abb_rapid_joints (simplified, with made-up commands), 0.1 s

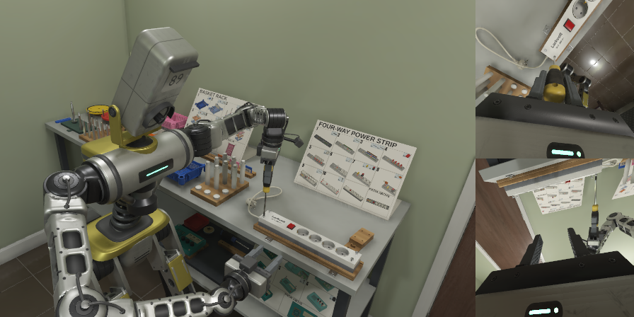R joints 70 29 -98 93 15 27 -129, 426 105 146, 1 100 0, -100 1 -1, 50. L joints 97 95 -73 135 108 -108 65, 256 349 218, 0 0 -100, 38 -92 0, 33. Torso joints 374. Base. Camera 774 -537 793, -53 72 -45, 79 61 5
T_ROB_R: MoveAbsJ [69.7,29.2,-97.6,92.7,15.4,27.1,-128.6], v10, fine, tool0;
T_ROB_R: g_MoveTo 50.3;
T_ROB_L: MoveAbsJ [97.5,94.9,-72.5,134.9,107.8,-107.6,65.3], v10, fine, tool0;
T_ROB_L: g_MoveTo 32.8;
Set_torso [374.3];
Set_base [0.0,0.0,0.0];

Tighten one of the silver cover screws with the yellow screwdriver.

T_ROB_L: MoveAbsJ [96.3,95.0,-71.6,135.0,107.7,-107.4,38.2], v50, fine, tool0;
T_ROB_L: g_MoveTo 22.8;
Set_base [0.1,0.0,0.0];
